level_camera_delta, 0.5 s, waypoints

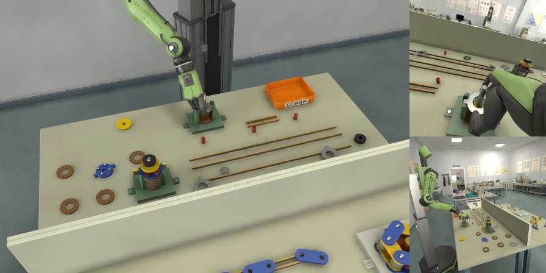R -9 874 982, 35 94 1, 6 -1 -100, 31, tips 15 16 108, 16 79 108, 6 45 63, -11 43 56. Base. Camera 1749, -1 72 69, 100 1 0

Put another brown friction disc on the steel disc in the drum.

R500471500500496500506t499495505i499504506m500500506r501498506 B500500500
